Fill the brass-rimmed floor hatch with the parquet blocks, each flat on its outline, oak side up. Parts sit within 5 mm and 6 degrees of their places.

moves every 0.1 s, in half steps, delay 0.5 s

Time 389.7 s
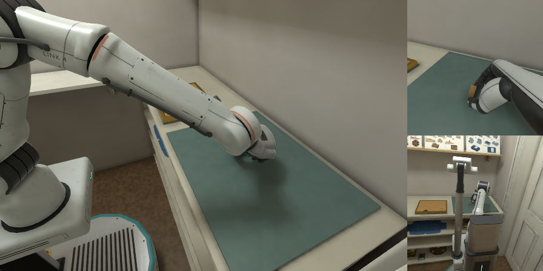C538 R531611376486593533593500538014t521543677i521592677m509564589r485561579l468560572e419508334

Rt500498500i500503500
Rt500495500i500504500m500499502r500499501l500499501
Rt500489500i499510500m500499507r500500504l500499502
Rt500485500i499514501m500499508r500498505l501497507
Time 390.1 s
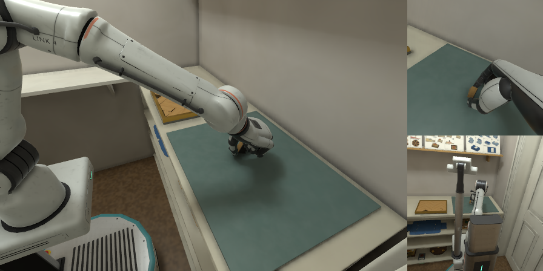C538 R531612376490596525593500538014t521543677i522592677m509564589r485561579l468560572e415505337

Ri500510501m500500509r501496506l502496506
Ri500504500m499500508r500498508l501498507
Rm499499507l500501504
Rm500499505r500501505l500501504
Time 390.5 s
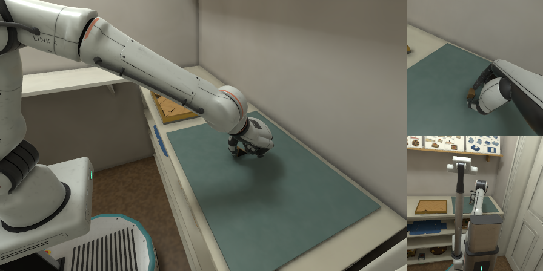C538 R531612376490596524593500538022t521537677i521598677m509563592r485560581l468559573e415505337

Rr500500503
hold
Rr500499502l501499501
hold
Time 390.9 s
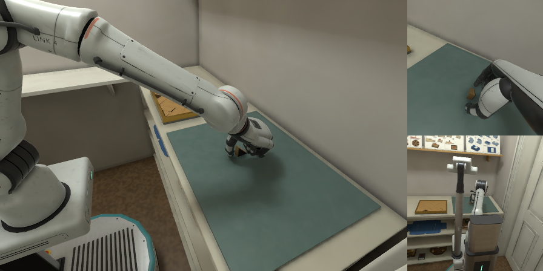C538 R531612376490596524593500538038t521526677i521607678m509562603r486558591l469556582e415505337

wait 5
R499494497
R499488497
R498480499
R497476501498500499500
R497474501494500498500
